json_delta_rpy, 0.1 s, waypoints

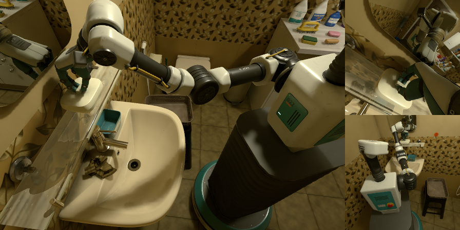R 713 -197 1199, 7 -4 -100, 92 -38 8, 8, tips 16 38 123, 24 61 125, 6 61 125, -10 43 56, -22 42 51. Base. Camera 569 258 1566, -19 -61 -77, -96 26 3

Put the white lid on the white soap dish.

{"arm": {"position": {"x": -0.1, "y": 0.4, "z": -0.9}, "rotation": {"roll": 0.0, "pitch": 0.1, "yaw": 0.0}, "grip": 0.18, "thumb": {"thumb_x": -0.1, "thumb_y": -4.8, "thumb_z": 0.3}, "index": {"index_x": -0.1, "index_y": 4.7, "index_z": 0.6}, "middle": {"middle_x": 0.1, "middle_y": 4.4, "middle_z": 0.4}, "ring": {"ring_x": -0.1, "ring_y": 0.3, "ring_z": -0.1}, "little": {"little_x": 0.4, "little_y": 0.0, "little_z": -0.1}}, "base": {"forward": 0.4, "left": 0.2, "turn_left": 0.0}}
